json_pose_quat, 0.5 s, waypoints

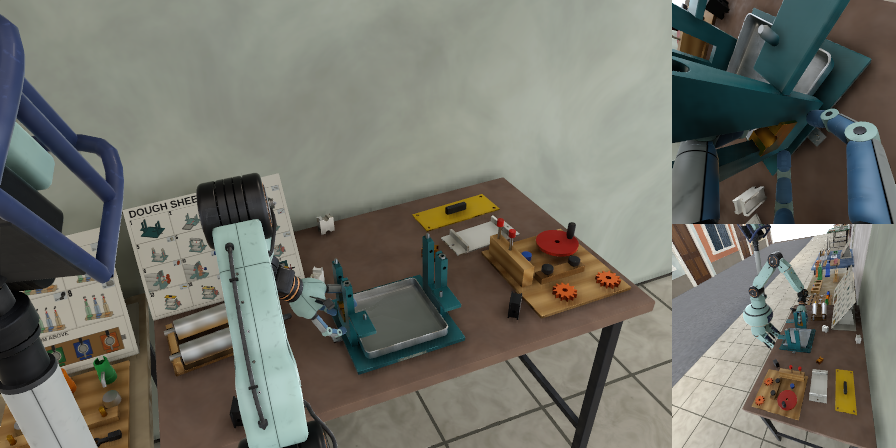R 447 -209 79, 1 -66 -75, -2 75 -66, 58, tips 0 -37 146, 33 19 147, -32 18 147. Base. Camera -455 -5 978, 80 -19 -57, -30 -95 -10
{"arm": {"position": [0.447, -0.209, 0.079], "rotation": [0.001, -0.013, 0.935, -0.353], "gripper": 0.058, "thumb": [0.000, -0.037, 0.146], "index": [0.033, 0.019, 0.147], "middle": [-0.032, 0.018, 0.147]}, "base": [0.000, 0.000, 0.000]}

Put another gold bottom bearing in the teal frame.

{"arm": {"position": [0.447, -0.193, 0.109], "rotation": [0.000, -0.013, 0.935, -0.354], "gripper": 0.056, "thumb": [0.000, -0.036, 0.146], "index": [0.032, 0.018, 0.146], "middle": [-0.032, 0.018, 0.146]}, "base": [0.001, -0.001, 0.000]}
